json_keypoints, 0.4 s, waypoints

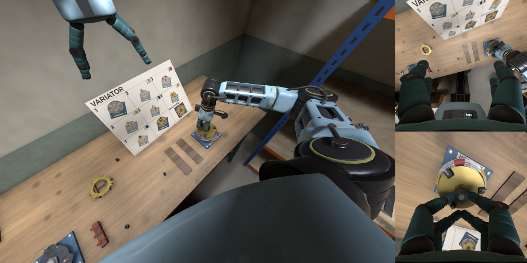R 450 -238 88, 6 6 -100, -69 72 0, 19, tips 18 -17 130, 19 19 131, -19 5 127, -19 -5 127. L 473 -4 454, 0 0 -100, 0 -100 0, 112, tips 19 66 131, 19 -66 131, -19 -66 131, -19 66 131. Base. Camera 118 -34 618, 49 -25 -83, -45 -89 0
{"right": {"points": [442.6, -245.2, 207.7, 463.3, -252.4, 88.1, 436.1, -224.2, 88.1], "thumb": [17.8, -16.8, 130.2], "index": [18.6, 18.6, 130.9], "middle": [-18.6, 5.0, 126.7], "ring": [-18.6, -4.7, 126.7]}, "left": {"points": [473.0, -4.0, 573.9, 472.7, -69.6, 453.8, 472.7, 62.1, 454.0], "thumb": [18.6, 66.1, 131.0], "index": [18.6, -66.1, 131.0], "middle": [-18.6, -66.1, 131.0], "ring": [-18.6, 66.1, 131.0]}, "base": [0.0, 0.0, 0.000]}

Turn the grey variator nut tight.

{"right": {"points": [442.7, -245.5, 208.9, 466.8, -256.7, 89.3, 432.9, -220.9, 89.3], "thumb": [17.4, -23.2, 130.5], "index": [18.6, 24.8, 131.2], "middle": [-18.6, 12.2, 128.2], "ring": [-18.6, -12.0, 128.2]}, "left": {"points": [472.5, -4.1, 574.0, 472.4, -69.7, 453.9, 472.4, 62.0, 454.2]}, "base": [-0.1, -0.2, 0.000]}
